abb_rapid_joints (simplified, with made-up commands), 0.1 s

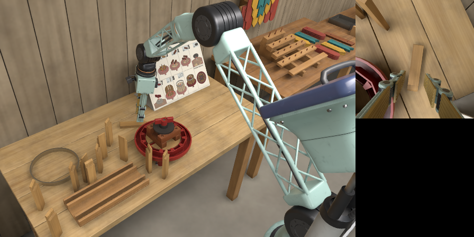R joints 4 48 83 9 45 -69, 946 -29 74, 6 11 -99, 85 -52 0, 51. Torso joints 23. Base. Camera -66 687 1096, 55 -53 -64, -66 -75 6
MoveAbsJ [4.2,48.4,83.3,9.1,45.4,-69.0], v10, fine, tool0;
g_MoveTo 51.5;
Set_torso [23.2];
Set_base [0.0,0.0,0.0];

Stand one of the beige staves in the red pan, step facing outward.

MoveAbsJ [4.4,48.6,84.0,10.0,44.1,-69.9], v40, fine, tool0;
